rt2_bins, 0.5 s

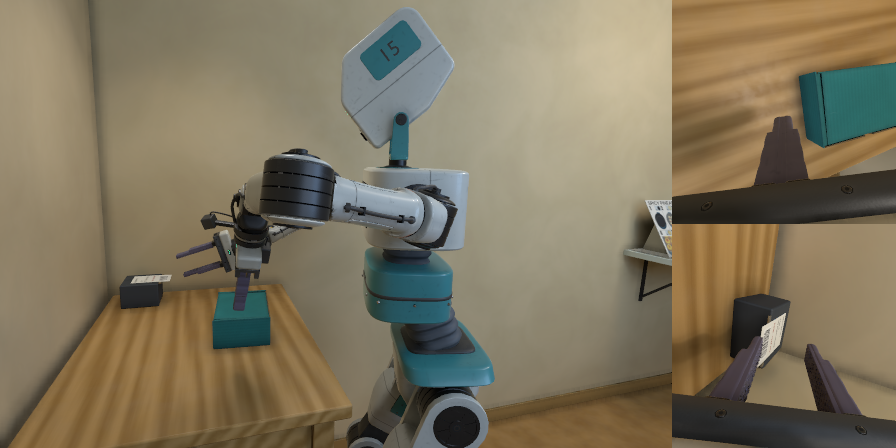R 705 -297 126, 93 19 -30, 28 14 95, 54. L 424 107 150, 21 -30 -93, 22 -92 34, 0. Base. Camera 211 947 468, 0 -99 -16, -100 -1 2

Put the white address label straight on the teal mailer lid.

0 128 108 113 139 137 108 147 128 128 128 128 128 128 255 128 128 128
